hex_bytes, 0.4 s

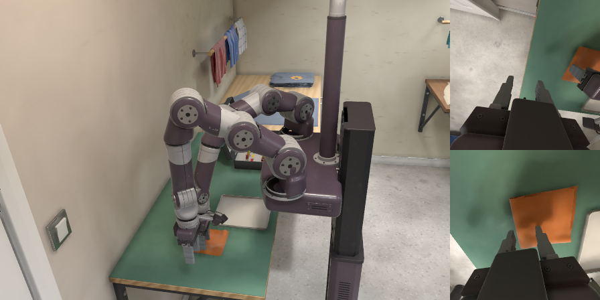R -134 997 1157, 1 100 3, 21 -3 98, 43. L -154 880 967, 1 100 0, 21 0 98, 48. Base. Camera 1040, -3 47 88, 100 6 0

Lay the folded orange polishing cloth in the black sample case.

8017BB9298008008008A18088028068008008007DC800800800
